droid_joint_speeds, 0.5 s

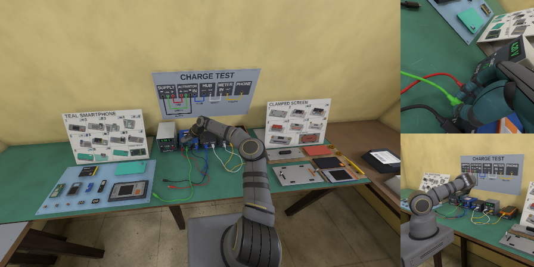R joints -156 -73 -115 66 -28 57 -69, 561 182 48, 0 0 -100, 2 100 0, 5, tips 13 29 104, 19 47 105, 4 47 104. Torso joints 514. Base. Head -6 44. Camera 21 150 690, 71 -7 -70, -10 -99 0

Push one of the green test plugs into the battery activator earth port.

[-0.07, -0.07, 0.01, -0.20, 0.00, 0.14, -0.11, 1.00, 0.000, 0.000, 0.000, 0.000, 0.000, 0.000, 0.000, 0.000, 0.000, 0.000, -0.001, 0.000, 0.001, 0.00, 0.00]
